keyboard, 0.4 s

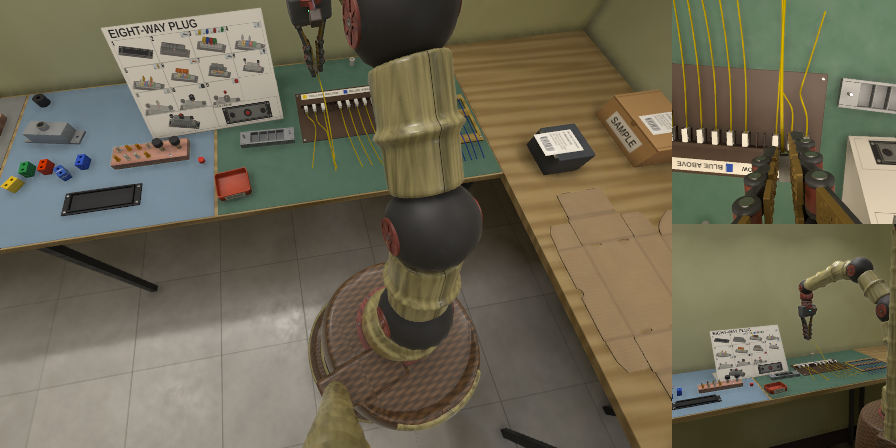R -52 529 706, 4 100 2, -96 4 -28, 9. Base. Camera 736, 0 91 42, 100 0 0

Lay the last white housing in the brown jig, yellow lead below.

> d40 f57 w21 x2
